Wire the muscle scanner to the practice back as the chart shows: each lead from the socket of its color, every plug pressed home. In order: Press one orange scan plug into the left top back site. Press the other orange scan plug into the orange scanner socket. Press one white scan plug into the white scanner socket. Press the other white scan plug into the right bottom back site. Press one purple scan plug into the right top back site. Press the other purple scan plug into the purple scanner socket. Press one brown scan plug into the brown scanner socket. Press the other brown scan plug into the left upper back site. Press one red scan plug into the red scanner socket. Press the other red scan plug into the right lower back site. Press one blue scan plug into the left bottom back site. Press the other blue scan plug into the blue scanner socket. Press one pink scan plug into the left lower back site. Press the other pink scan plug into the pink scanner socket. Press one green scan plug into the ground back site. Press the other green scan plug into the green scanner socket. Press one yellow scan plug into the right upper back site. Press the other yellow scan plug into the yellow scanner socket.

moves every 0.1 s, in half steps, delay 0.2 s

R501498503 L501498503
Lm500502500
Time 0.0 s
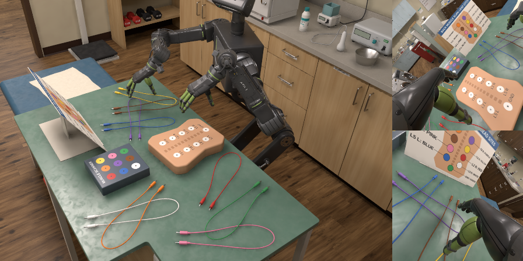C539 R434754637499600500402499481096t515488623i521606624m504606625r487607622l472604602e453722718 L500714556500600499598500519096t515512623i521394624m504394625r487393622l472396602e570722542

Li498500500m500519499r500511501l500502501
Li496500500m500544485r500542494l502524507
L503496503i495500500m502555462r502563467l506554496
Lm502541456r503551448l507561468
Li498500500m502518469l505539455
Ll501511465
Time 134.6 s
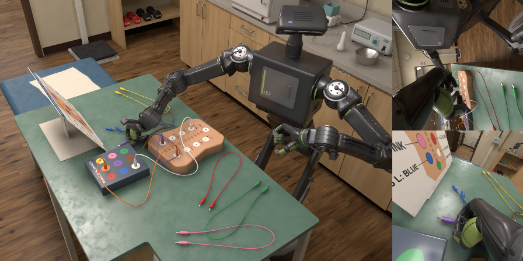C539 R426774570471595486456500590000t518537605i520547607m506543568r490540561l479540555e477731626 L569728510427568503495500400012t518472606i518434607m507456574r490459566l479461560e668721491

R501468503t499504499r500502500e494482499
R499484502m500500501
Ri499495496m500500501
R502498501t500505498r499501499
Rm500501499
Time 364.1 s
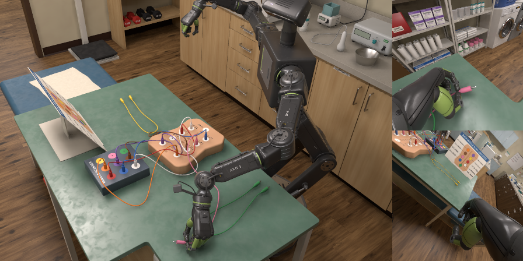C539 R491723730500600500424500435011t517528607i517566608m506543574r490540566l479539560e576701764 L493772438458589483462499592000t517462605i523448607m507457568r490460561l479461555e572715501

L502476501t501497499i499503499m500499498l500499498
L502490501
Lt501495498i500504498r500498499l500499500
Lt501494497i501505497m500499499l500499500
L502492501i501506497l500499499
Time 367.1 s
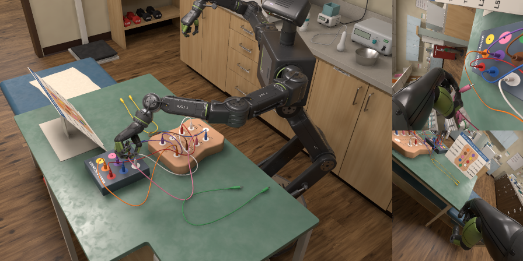C539 R491723730500600500424500435011t517528607i517566608m506543574r490540566l479539560e576701764 L438735502508582443599501515000t517462607i519448608m507455563r490457556l478458551e534700526

L444502571472546503500t502490494i502509494
L438506577473546505500t502488493i502510493
L438512579474544508500t502487493i500511493
L444530571479540508500t502486492i502512492
L457544555485532509500
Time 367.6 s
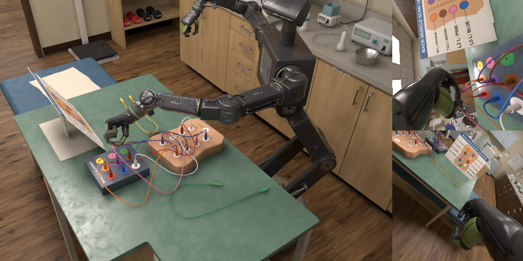C539 R491723730500600500424500435011t517528607i517566608m506543574r490540566l479539560e576701764 L420736521477564427596500471000t517462606i519448608m507455562r490457556l478458551e529703534

L478550529490520507500e490524522
L494544508496510505500
L503526499t502488493i502511493
Lt501492496i501508496
Lt502493497i501506497
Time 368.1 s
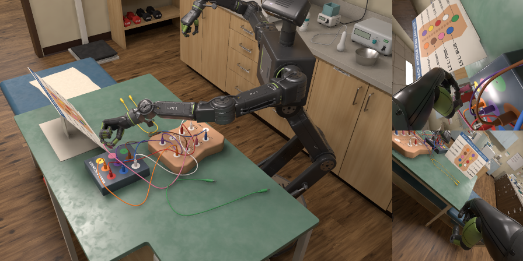C539 R491723730500600500424500435011t517528607i517566608m506543574r490540566l479539560e576701764 L410747532459554426588500452000t517462606i519448608m507455562r490457556l478458551e525709542

Li501506496
hold
hold
L502498495
L505498494
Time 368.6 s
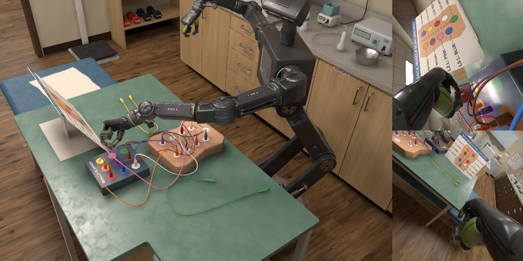C539 R491723730500600500424500435011t517528607i517566608m506543574r490540566l479539560e576701764 L411748532459554427587501452000t517462607i519448608m507455562r490457556l478458551e525710542

hold
L503498497
hold
hold
L502504495496500500500
L502510490492500503500
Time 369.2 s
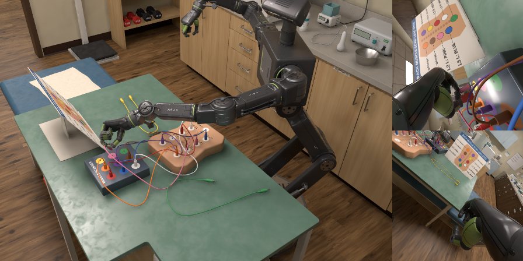C539 R491723730500600500424500435011t517528607i517566608m506543574r490540566l479539560e576701764 L411748531459554427588501452000t517462607i519448608m507455562r490457556l478458551e525710541

L503512488491500505500
L502510490490500507500
L502508495
L502508496
L502506496
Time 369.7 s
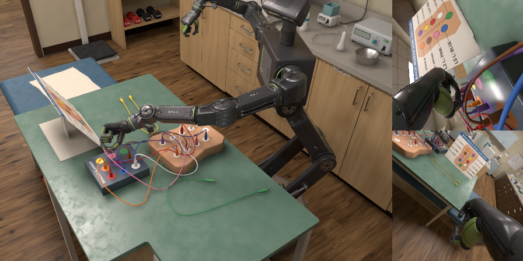C539 R491723730500600500424500435011t517528607i517566608m506543574r490540566l479539560e576701764 L410750529458548423588500452000t517462607i519448608m507455562r490457556l478458551e525713541

L503506499
L504504500
L506504501
L509502504
L513502510t501492496i501508496
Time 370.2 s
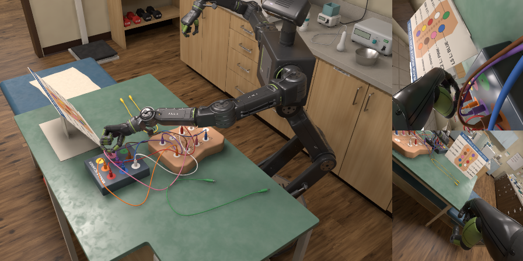C539 R491723730500600500424500435011t517528607i517566608m506543574r490540566l479539560e576701764 L410752529457547423588500452000t517462607i519448608m507455562r490457556l478458551e525714542

L515502516t502491495i502509495
L514504517t502490494i502510494
L514506517t503488493i503512492
L514508513503500497500t503487492i503513491
L510508507513500491500t503485491i503514490
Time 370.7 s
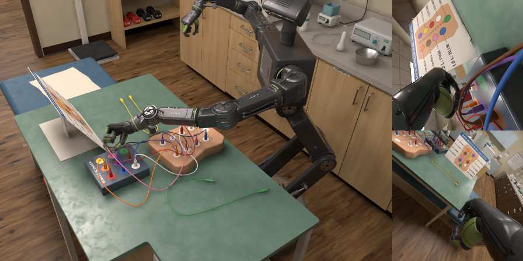C539 R491723730500600500424500435011t517528607i517566608m506543574r490540566l479539560e576701764 L413752532457547423588501452000t516462607i519447609m507455562r490457556l478458551e526714539

L504504500524500487500
L503504497530498483500
L503504497528498482500
L503504499518500489500
hold
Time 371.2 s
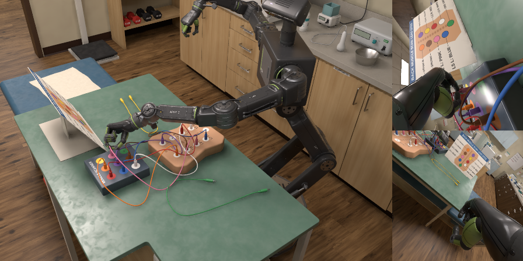C539 R491723730500600500424500435011t517528607i517566608m506543574r490540566l479539560e576701764 L414753534462561431588500452000t516461607i519447610m507455562r490457556l478458551e526712539

hold
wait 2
L505510498t504484490i504517487
L505514498t505480487i505520484
L506518496t505480486
L506522496i505521483
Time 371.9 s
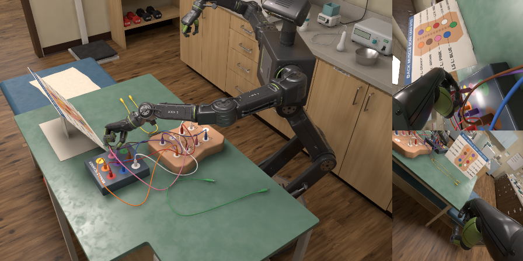C539 R491723730500600500424500435011t517528607i517566608m506543574r490540566l479539560e576701764 L414754534465568436588500452000t515461607i519447610m507455562r490457556l478458551e526711540

L506522496
hold
hold
L503506497t505482488i504518486m500500501r500500501
L503498499t504492495i502507493m500500502r500502503l500500502
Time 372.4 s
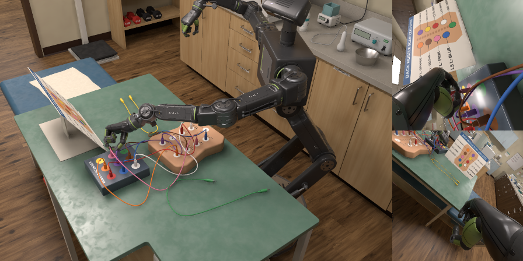C539 R491723730500600500424500435011t517528607i517566608m506543574r490540566l479539560e576701764 L414755534464568436588501452000t515461607i519447610m507455562r490457556l478458551e526712540

Lt503504500i500493497m500501507r500502507l501503505
Lt502510500i499488498m500503509r500501505l501504506
Lt502512501i498487500m500502508r500500503l501502506
L503496499t500509501i498493501m500500506r500500502
Lt500505500i499498500r500500502
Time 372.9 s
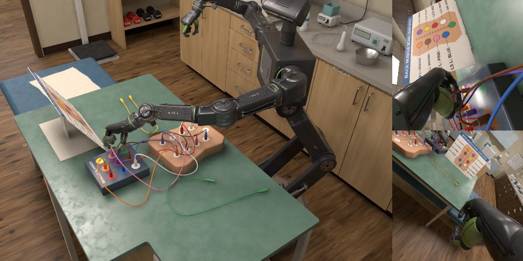C539 R491723730500600500424500435011t517528607i517566608m506543574r490540566l479539560e576701764 L414755534465569436588500452004t517467606i518438607m507458570r490459562l479462557e526712540

Lr500500502
Lr500500502
hold
L504494500t500499500
L512478512t500496499i501504499m500500499
L520456524500502500500t500497500i500502500m500499500e506474481
L534430522506508496500t500495498i501505498m500500499l500500499e523458460
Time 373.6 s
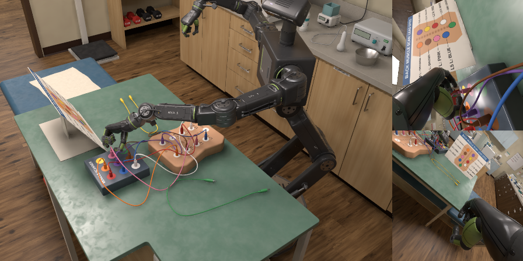C539 R491723730500600500424500435011t517528607i517566608m506543574r490540566l479539560e576701764 L414754534465568436588499452013t518474606i517434607m507457574r490459565l479461559e526711540

L551416508512514492500t500501500i500500501m499500500l500500501
L573428485518520489500t500500501i500499501
L591452464520528485500m500500501
L601474456522532481500r500501501
L604484455525534478500
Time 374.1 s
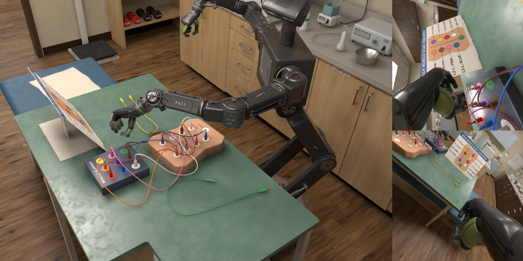C539 R491723730500600500424500435011t517528607i517566608m506543574r490540566l479539560e576702764 L426738538463575445582499443009t518470606i518437608m506457574r490459565l478461560e534702526

L603490457525536474500
L602494459524538471500
Re500500500 L599498461522540471500e541500473
L597498461520540470500e530498483
L597498461517540468500e519500491
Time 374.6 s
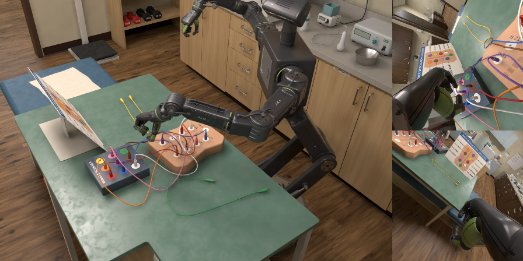C539 R491723730500600500424500435011t517528607i517566608m506543574r490540566l479539560e576702764 L454735528467591474559499420009t518470607i518436608m506457575r490460566l478461560e554703509

L597504461515538467500e511496496
L599510461514538465500
L601516462509540465500
L598530463505538465500
L594544463505536465500
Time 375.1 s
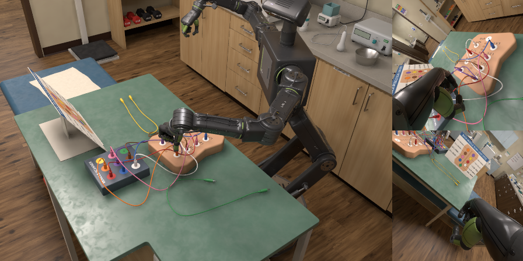C539 R491723730500600500424500435011t517528607i517566608m506543574r490540566l479539560e576702764 L481736519490599497526500403009t518470607i518436608m506457575r490460566l478461560e560702505

L577566471502534466500
L557586480500532471500
L539592487498526475500
L526584492498518481500e475528515
L515568496499512488500e478520514
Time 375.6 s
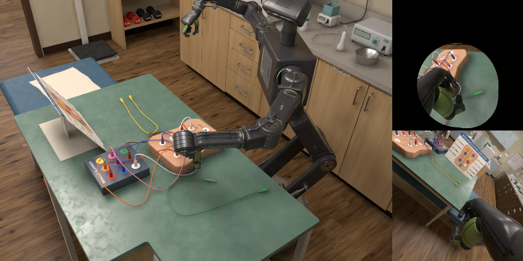C539 R491723730500600500424500435011t517528607i517566608m506543574r490540566l479539560e576702764 L504751511519598498492500400009t518470607i518436608m506457575r490460566l478461560e560708505

L507550499500506496500
L504526500
hold
hold
hold
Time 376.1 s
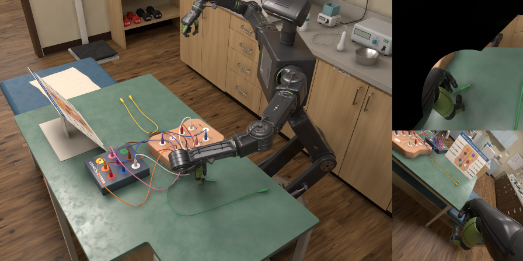C539 R491723730500600500424500435011t517528607i517566608m506543574r490540566l479539560e576701764 L508768509529596495482501402009t518470607i518436608m506457575r490460566l478461560e555713508

hold
hold
L501498503
hold
L501498503
hold
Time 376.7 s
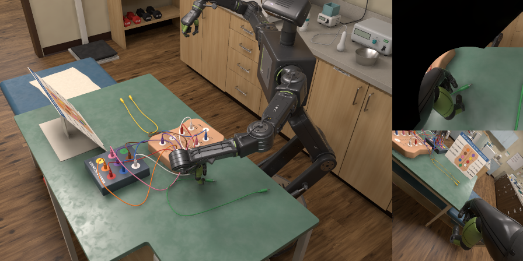C539 R491723730500600500424500435011t517528607i517566608m506543574r490540566l479539560e576701764 L508768510529596495483500402009t518470607i518436608m506457575r490460566l478461560e555713508

hold
L507510508500502509500
L511522518501502516500
L509524519503500512500
L501520518502500505500
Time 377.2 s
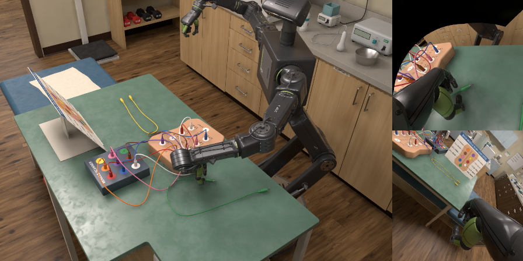C539 R491723730500600500424500435011t517528607i517566608m506543574r490540566l479539560e576701764 L508770511524597495482500402009t518470607i518436608m506457575r490460566l478461560e557713507

L497518512
L499516508
L501512503
L502508501
hold
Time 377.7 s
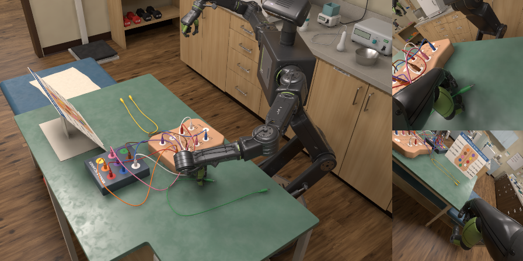C539 R491723730500600500424500435011t517528607i517566608m506543574r490540566l479539560e576701764 L508775515521598496482500402009t518470607i518436608m506457575r490460566l478461560e560716506

L503506499t499501500
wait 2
Lt499496501i500504501
hold
Li500505501
L503506499t500497500i501505500
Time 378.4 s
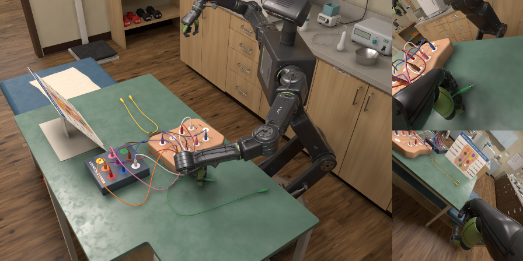C539 R491723730500600500424500435011t517528607i517566608m506543574r490540566l479539560e576701764 L508776515520598496482500402008t518470606i518437607m506457575r490460566l478461560e560716506

Li501505500
Lt500498500i501505500
Lt500498501i500504501
Lt500497501i500504501
Lt500501501i500500501
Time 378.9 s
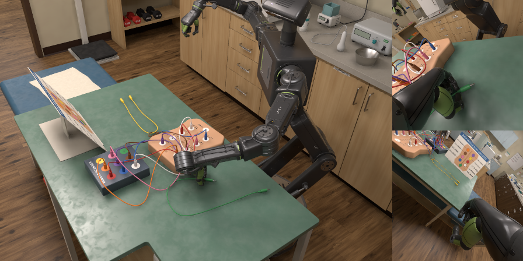C539 R491723730500600500424500435011t517528607i517566608m506543574r490540566l479539560e576701764 L508776515520598496482500402000t518465606i519444607m506457575r490460566l478461560e560716506

Lt500496498i501504498m500500499r500500498l501500498
Lt501491495i502509494m500500497r500500497l501500497
Lt501487493i502512492r500500497
L503502497i502511493m500500497r500500497l501500497
L504494500i502511494m500500497r500500497
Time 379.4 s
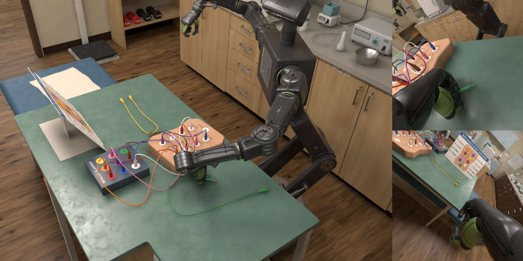C539 R491723730500600500424500435011t517528607i517566608m506543574r490540566l479539560e576701764 L508776515521598496482500402000t518463605i519447607m507457573r490460565l479461559e560716506

L504486500m500500497r500500497l501500497
L503474499t501490495i502510495m500500497r500500497
L503468499t501493497i501507497m500500497l500500498
L503462499t501495498i501505498m500500497r500499497l500500498
L500462500t500494498i501506497m500500497l500499498
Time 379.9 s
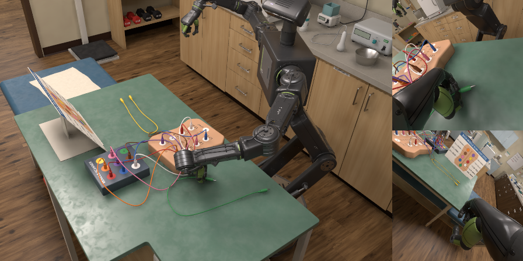C539 R491723730500600500424500435011t517528607i517566608m506543574r490540566l479539560e576701764 L508773515521598496481500402000t518463605i519448607m507457569r490460560l479461554e561715506

L502476501m500500497
L502490501r500499499l500499499
hold
Lt501493497m500499499r500499499l500499499
L503494499
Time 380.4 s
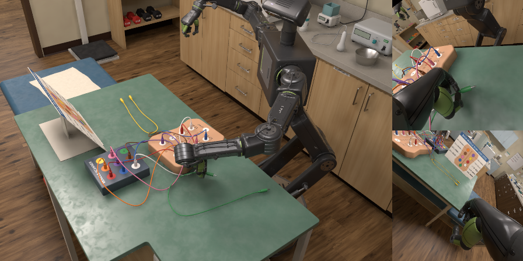C539 R491723730500600500424500435011t517528607i517566608m506543574r490540566l479539560e576701764 L508766515521598496482500402000t517463606i519448608m507457564r490459557l479460552e561713505

L501472503501502503500
L501444507501502507500m500499499r499499499l500499500e515472491
L503416517504506520500
L505398528508512530500t501493496i501507495r499498499
L506400549511516538500
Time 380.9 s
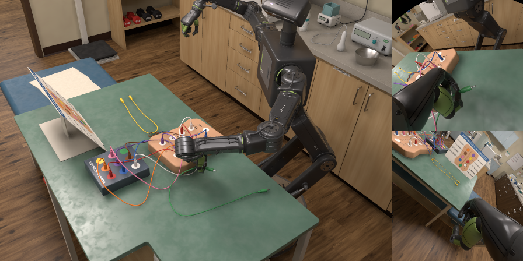C539 R491723730500600500424500435011t517528607i517566608m506543574r490540566l479539560e576702764 L508758516516599496480500402000t517463606i519448608m507455563r490458556l478458551e563710504

L503416570513518543500t501491496i502508495r500499500
L503440585516520547500t501490495i502510494
L503462594519520546500t501489494i502511493
L504480598521520545500t502488493i503512492
L505492599524520544500t502486492i502513491
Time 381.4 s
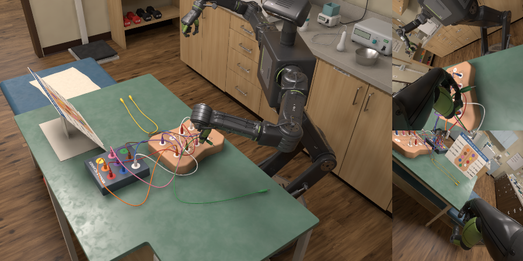C539 R491723730500600500424500435011t517528607i517566608m506543574r490540566l479539560e576702764 L507736534477597508464499407000t517463606i519448608m507455562r490457556l478458551e575705499

L505498599526520545500
L504500603527520543500
L504506607527520541500e510506498
L504514607526518538500e500506500
L502530591523514532500
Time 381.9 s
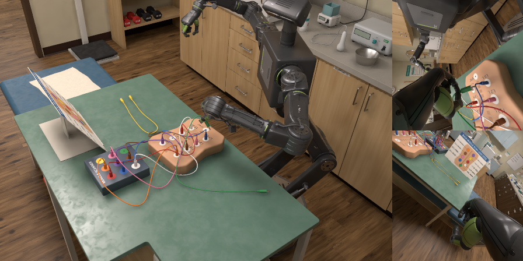C539 R491723730500600500424500435011t517528607i517566608m506543574r490540566l479539560e575702764 L506734563445576535447500415000t517462606i520449608m507455562r490457556l478458551e583707497

L503548572520512524500
L501554540513508515500
L502550514
L502528501t502488493i502511493
L503508499502500501500t501492496i501507496l500500499
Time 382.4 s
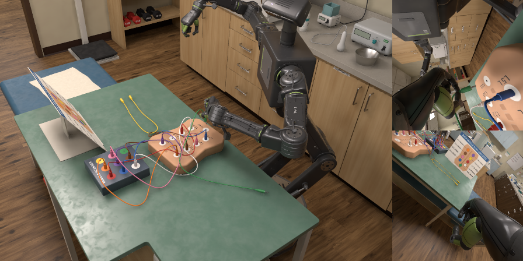C539 R491723730500600500424500435011t517528607i517566608m506543574r490540566l479539560e575702764 L506744583435555552438500422000t517462606i520449608m507455562r490457556l478458551e581711498

Lt501493497i501506497
hold
Li501507496
L501500498
L503506499504500502500
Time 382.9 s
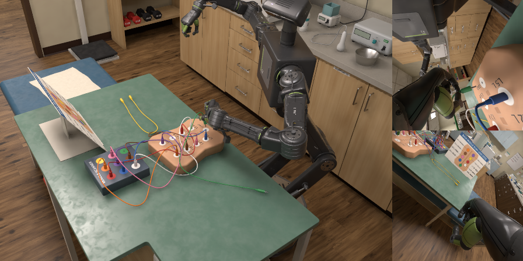C539 R491723730500600500424500435011t517528607i517566608m506543574r490540566l479539560e575702764 L506746583435554552438500422000t517463607i520448608m507455562r490457556l478458550e581712498

L504512500505500504500
L504514500506498505500t501495497i498504497m500500502r500500501l501501501
L504512500507498503500
L504510502m500501503r500501502l501501503
L500508504
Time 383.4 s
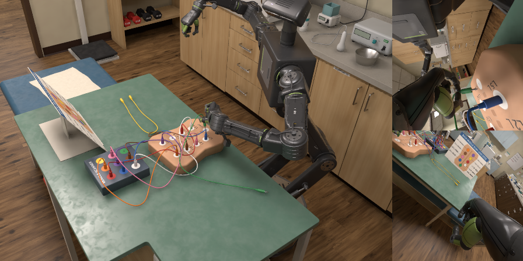C539 R491723730500600500424500435011t517528607i517566608m506543574r490540566l479539560e576702764 L507749583433550554438502421000t517463607i521449608m507455563r490457556l478459551e582713498

L499508506t501494497i500506496l500500501
L500506504
L502506501t502493497i501507496m500499498r500499498l500499499
L503506497
L506502492t501495497i500505497
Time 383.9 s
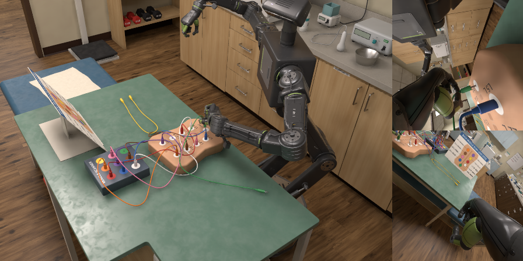C539 R491723730500600500424500435011t517528607i517566608m506543574r490540566l479539560e576702764 L506751585432550554438502421000t517463607i519449608m507456565r490458558l478459553e582714498

L508502486t501494497i499506496m500501501r500501500
L509502484t502493497r500501501l501501501
L509502484i501507496
L511504485t503492496m500500501r500500501
L510504487t503491496i502508495
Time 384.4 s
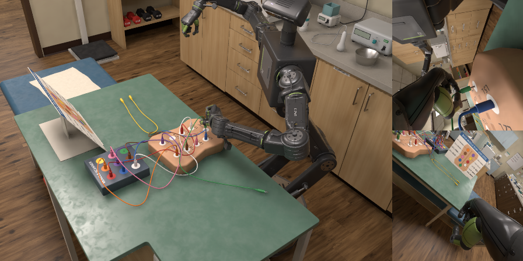C539 R491723730500600500424500435011t517528607i517566608m506543574r490540566l479539560e576702764 L508752582432550554438502421000t516463607i519448608m507456565r490458557l478459552e584714498

L506504492491502491500t503490495i502509494r500500501
L503504497482502481500
L500502500479502477500t502489494i502510493
L500502500479502479500i502511492r500500499
L501502498486500487500t502488494i502512492m500500499
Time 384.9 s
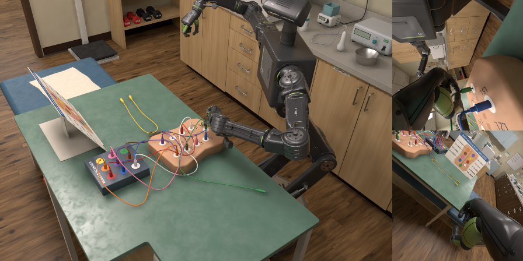C539 R492723730500600500424500435011t517528607i517566608m506543574r490540566l479539560e576702764 L509753581438560550438501422000t516463607i519448609m507456565r490458559l479459553e584713498

L502502496495500496500t503487493i502513491l500499499
hold
hold
L502508496t503486492i503514490r500499499
L502512496t503485492i503515490
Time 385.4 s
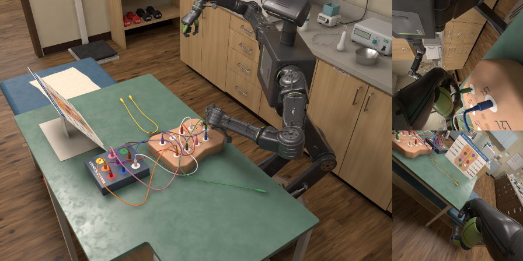C539 R491723730500600500424500435011t517528607i517566608m506543574r490540566l479539560e576702764 L509753581443568546437500422000t516463606i519447609m507456564r490458558l478459552e579713499

L502516496t503485491i503515489
L502520496t504484491i504516489r500501500
Li504516488
Lt504483490i504517487
hold
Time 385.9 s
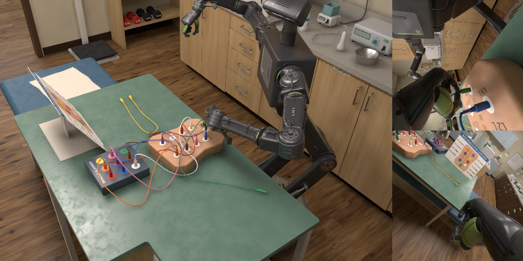C539 R492723730500600500424500435011t517528607i517566608m506543574r490540566l479539560e576702764 L509755581443568546437499422000t515463606i519447609m507456564r490458557l478458552e579713499

Lt504482489i504518486r500499500
hold
L501504498t504488493i503511491m500500502r500500502l501500501
L501498498t502499498i500498496r500502504l501501504
L501496498t502508500i499489498m499500506r500502507l501502506
Lt502510502i499487500r500501503l500501503
Lt501510503m500500503r500500502l500500502
Lt500504501i499496501m500500502r500500502l500500502
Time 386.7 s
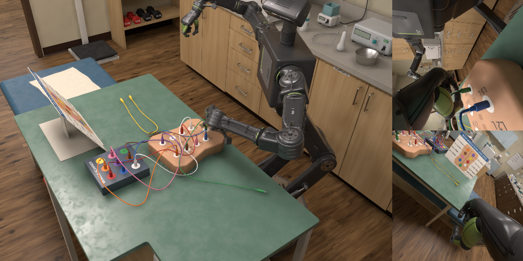C539 R491723730500600500424500435011t517528607i517566608m506543574r490540566l479539560e576702764 L509754580443568546437500422002t517466605i518441606m506456569r490459563l479460557e579713499

Lt500501499m500500504l500501503
Ll500500501
L503496497m500500502r500500501l500501501
L514476489m500500501
L526454477500498500500
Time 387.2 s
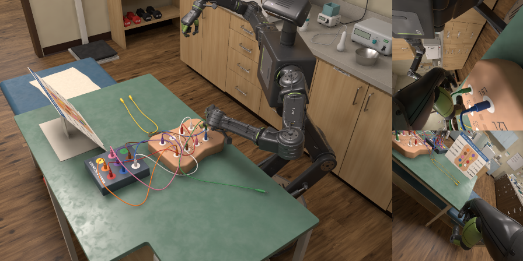C539 R491723730500600500424500435011t517528607i517566608m506543574r490540566l479539560e575702764 L509754580443568546437500422012t518472606i517434608m506456574r490459565l479460559e579713499

L527434464494482493500
L519424454491466485500
L508434449491456481500
L498452446489452480500
L494466447492452479500
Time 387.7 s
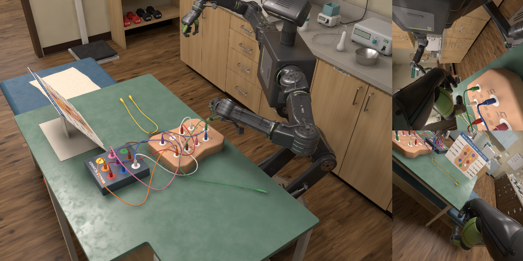C539 R492723730500600500424500435011t517528607i517566608m506543574r490540566l479539560e575702764 L514739571441574532452500412012t518472606i517434608m506456574r490459566l479461560e589707497

L492474446496452476500
L492478446497450477500
L494480447497450477500
L495482447500450476500
L495484447502450477500
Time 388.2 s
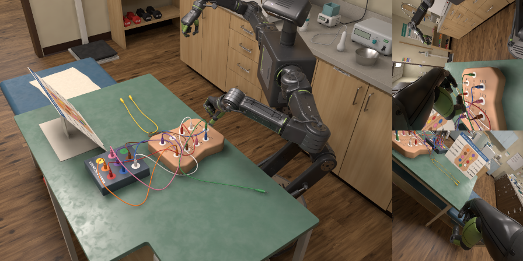C539 R491723730500600500424500435011t517528607i517566608m506543574r490540566l479539560e576702764 L513732555451587501498500400012t518472606i517434608m506456574r490459566l479461560e596703496

L494486447505452478500
L494486445508452477500
L494486445508450477500
L494486445510450478500
L494486440513452482500
